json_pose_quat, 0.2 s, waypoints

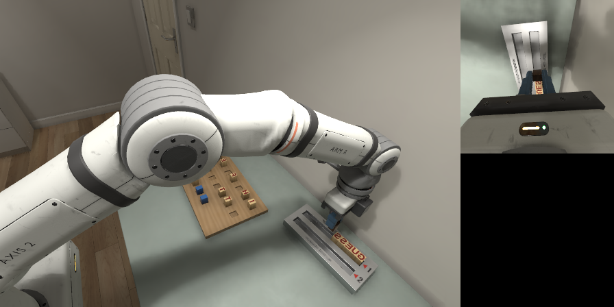R 753 -122 924, 1 0 -100, 100 9 1, 19. Base. Camera 360 -267 1417, 39 65 -65, 87 -50 1
{"arm": {"position": [0.753, -0.122, 0.924], "rotation": [0.003, 0.675, 0.738, 0.001], "gripper": 0.019}, "base": [0.000, 0.000, 0.000]}

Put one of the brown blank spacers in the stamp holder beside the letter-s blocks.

{"arm": {"position": [0.753, -0.122, 0.920], "rotation": [0.006, 0.675, 0.738, 0.003], "gripper": 0.009}, "base": [-0.001, 0.000, 0.000]}
